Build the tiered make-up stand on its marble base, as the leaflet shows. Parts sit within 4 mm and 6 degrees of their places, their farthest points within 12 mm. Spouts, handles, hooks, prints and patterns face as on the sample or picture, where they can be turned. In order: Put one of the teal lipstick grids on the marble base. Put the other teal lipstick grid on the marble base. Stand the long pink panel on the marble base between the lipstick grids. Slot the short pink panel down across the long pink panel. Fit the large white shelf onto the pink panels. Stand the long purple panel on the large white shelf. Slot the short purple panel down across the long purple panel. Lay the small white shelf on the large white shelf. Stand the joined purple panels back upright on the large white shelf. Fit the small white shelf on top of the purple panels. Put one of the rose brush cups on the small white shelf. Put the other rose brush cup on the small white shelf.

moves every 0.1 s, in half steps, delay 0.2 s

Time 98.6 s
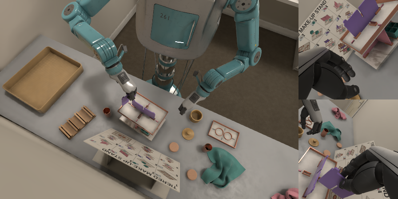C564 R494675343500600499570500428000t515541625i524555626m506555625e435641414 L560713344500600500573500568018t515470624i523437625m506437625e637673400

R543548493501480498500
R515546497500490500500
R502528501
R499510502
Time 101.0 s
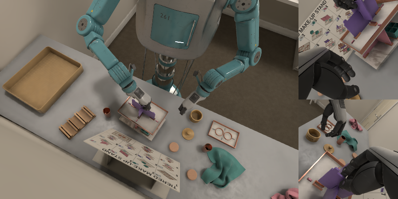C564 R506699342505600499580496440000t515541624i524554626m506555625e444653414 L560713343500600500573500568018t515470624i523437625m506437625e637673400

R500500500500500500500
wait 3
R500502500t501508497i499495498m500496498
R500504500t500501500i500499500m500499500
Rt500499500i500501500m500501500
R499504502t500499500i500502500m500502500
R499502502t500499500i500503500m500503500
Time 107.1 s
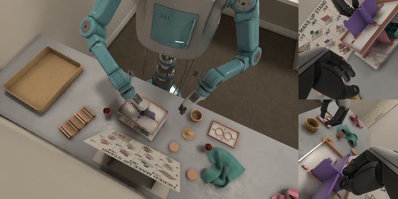C564 R503706337500600494581497441000t514540624i524553625m506554625e447654413 L560713344500600499573500568018t515470624i523437625m506437625e637673400

Rt500503499i500499499m500499499
Rt500499500i500501500m500501500
Rt500499500i500501500m500501500
Rt500498500i499502500m500502500
Rt500498500i500502500m500502500
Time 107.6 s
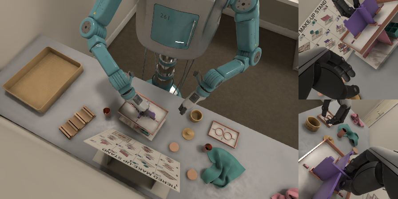C564 R503709337499600495581498441001t514539625i524555626m507555625e447655414 L560713343500600500573500568018t515470624i523437625m506437625e637673400

Rt501493500i500508500m500507500
R500500500t501492500i500511500m500510500
Ri500507500m500507501
Rm500502501
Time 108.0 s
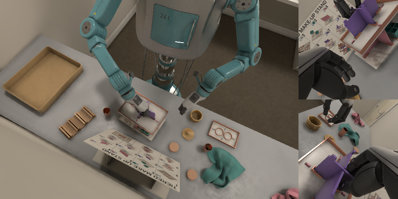C564 R502709337499600495581498441007t514536625i524558626m507558625e447655414 L560713343500600500573500568018t515470624i523437625m506437625e637673400

R500492500i500499500 L507502498t500504500i500496500m500496500
R500472500 L525506491t500510500i500490500m500490500
R490454503 L548510481500496500500t500515500i500485500m500485500
R465452513500504500500 L572514472500492500500t500518500i500483500m500483500
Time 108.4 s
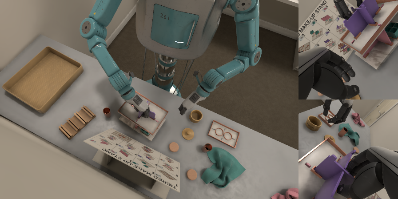C564 R502709337499600495581498441020t515530625i524565626m507565626e447655414 L560713343500600500573500568019t515470624i523436625m506436625e637673400

R437464522501506498500 L587516466502488501500t500518500i500482500m500482500
R414488529503510500500 L594516464500486500500t500519500i500483500m500482500
R401510537503512500500m499497499 L597518464500486500500t501517500i500482500m500482500
R396526539504512501500 L597520464500486500500t501517498i500483499m500483500
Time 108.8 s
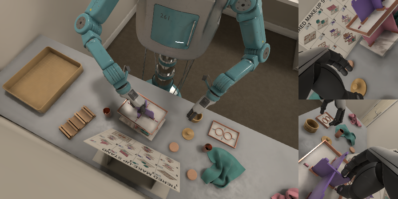C564 R493699340500600495579497439021t515530625i524566626m507566626e438651419 L577716337500600500569500573064t515492625i523414625m506413625e649665402

R396532539504512501500i499495499e459486556 L597520464500484500500
R395540540507514501500i499492498 L595524462500482500500
R401534537503516500500 L594530464500484500500
R403530533503514500500i500499500 L593538466500486497500
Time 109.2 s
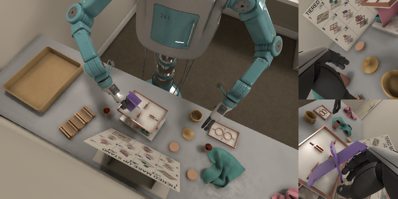C564 R472703347500600497573498431020t515530625i524565626m506564626e429648432 L598721329499600500560500580096t516510623i524394624m507394626e658658404

R403530533503512500500i501502501 L586548468500486497500
R407528532503510500500 L569562473500488500500
R417526529502510501500i500501500 L550570481500490500500
R434520522 L526562490
